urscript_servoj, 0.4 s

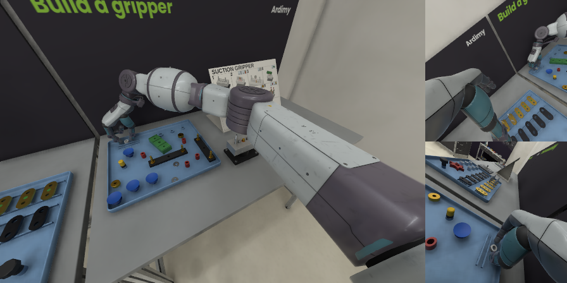R joints 116 4 -84 58 111 -67 -54, 810 235 30, 0 1 -100, -20 98 1, 13, tips 21 35 153, 23 82 155, 9 55 92. L joints 44 81 37 116 88 -104 21, 506 547 357, 0 0 -100, -100 0 0, 119, tips 21 14 152, 30 -130 154, 6 -130 154. Torso joints 369. Base. Head -15 42. Camera 237 -22 446, 72 -19 -67, -26 -97 0
servoj([2.0217, 0.0740, -1.4682, 1.0155, 1.9444, -1.1644, -0.9371]) # right
rq_move(227) # right
set_thumb([0.021, 0.035, 0.153]) # right
set_index([0.023, 0.082, 0.155]) # right
set_middle([0.009, 0.055, 0.092]) # right
servoj([0.7603, 1.4154, 0.6513, 2.0212, 1.5309, -1.8141, 0.3641]) # left
rq_move(0) # left
set_thumb([0.021, 0.014, 0.152]) # left
set_index([0.030, -0.130, 0.154]) # left
set_middle([0.006, -0.130, 0.154]) # left
set_torso([0.369])
set_base([0.000, 0.000, 0.0000])
set_head([-0.2599, 0.7282])

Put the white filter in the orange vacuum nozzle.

servoj([2.0159, 0.0738, -1.4688, 1.0149, 1.9421, -1.1599, -0.9397]) # right
rq_move(236) # right
set_thumb([0.021, 0.039, 0.153]) # right
set_index([0.023, 0.079, 0.155]) # right
set_base([0.000, 0.000, 0.0002])
set_head([-0.2578, 0.7275])
